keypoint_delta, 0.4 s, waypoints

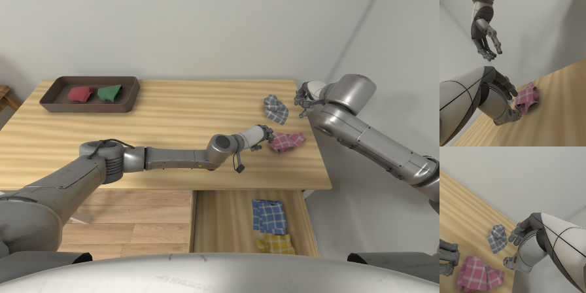R 288 476 484, 0 99 17, 0 -17 99, 36, tips 14 25 134, 25 77 135, 7 77 135, -11 77 131. L 179 618 429, 47 83 31, -71 56 -43, 30, tips 15 -28 134, 25 -73 135, 7 -74 135, -11 -74 131. Base. Head 0 56. Camera 1518, 0 83 56, 100 0 0

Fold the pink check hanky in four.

R501500499499499501499499501t500500500i500499500m500499500r500499500 L568519456482493539457480567t500500500i500499500m500500500 B500500500
